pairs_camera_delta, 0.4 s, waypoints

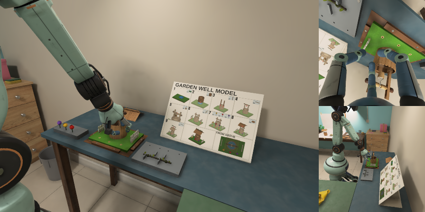R -161 98 675, 22 65 73, -90 -15 40, 33, tips 0 -25 147, 20 12 146, -21 13 147. Base. Camera 454, 4 -93 -37

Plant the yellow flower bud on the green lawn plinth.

position x=-80 y=-18 z=-50 rotation rx=-8.9 ry=+3.3 rz=+9.9 grip=-1 index index_x=+0 index_y=+0 index_z=+0 middle middle_x=+0 middle_y=+1 middle_z=+0 | base forward=+0 left=+0 turn_left=+0.0
